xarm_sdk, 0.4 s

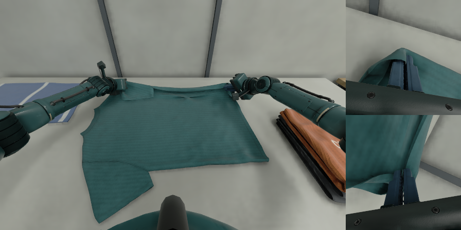R 747 -264 880, 77 36 -52, 21 63 75, 4. L 782 250 882, 88 -13 -46, -8 -99 12, 3. Base. Head 0 42. Camera 113 0 1271, 74 0 -67, 0 -100 0
right.set_servo_cartesian([746.8, -264.0, 880.3, 124.7, 24.2, 130.9])
right.set_gripper_position(31)
left.set_servo_cartesian([782.3, 250.3, 881.6, 165.9, -61.8, 7.8])
left.set_gripper_position(22)
base.move(0.0, 0.0, 0.0)
head.move(0.0, 41.9)

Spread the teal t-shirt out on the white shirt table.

right.set_servo_cartesian([757.3, -263.8, 868.8, 124.7, 24.7, 130.9])
left.set_servo_cartesian([791.8, 250.0, 870.7, 165.9, -62.0, 7.9])
left.set_gripper_position(42)
base.move(0.2, 0.0, 0.0)
head.move(0.0, 41.8)
